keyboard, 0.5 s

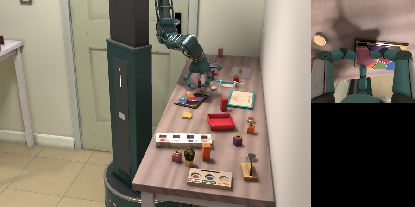R 203 674 1649, 2 100 -2, -80 0 -60, 38, tips 0 -27 137, 25 14 137, -23 13 136. Base. Camera 710, 0 41 91, 100 0 0

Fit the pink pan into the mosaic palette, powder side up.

> f8 i1 j1 x15 middle 0 0 1
